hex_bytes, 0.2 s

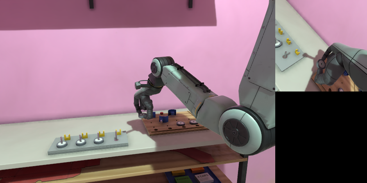R 15 297 764, 0 100 2, -44 -2 90, 20, tips 22 29 129, 23 83 130, 8 52 82, -13 49 74. Base. Camera 378, -1 23 97, 100 4 0

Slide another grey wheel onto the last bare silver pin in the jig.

A3A7C580081A80D4D8D97800800800800800800800800800800800800800800800
